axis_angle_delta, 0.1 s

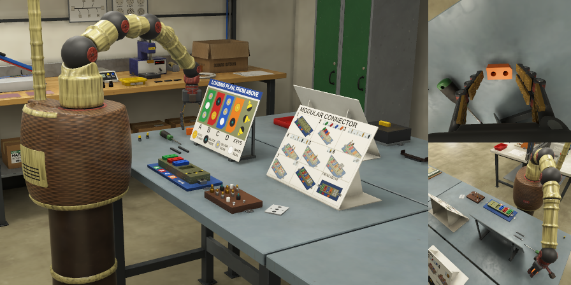R 794 211 43, -1 -1 -100, 78 -62 0, 76. Base. Camera -1178 -1857 725, 69 67 -26, 70 -72 0

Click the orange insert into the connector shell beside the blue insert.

position: 0.1 0.0 -0.3; rotation: 0.32 -0.94 0.09 0.2
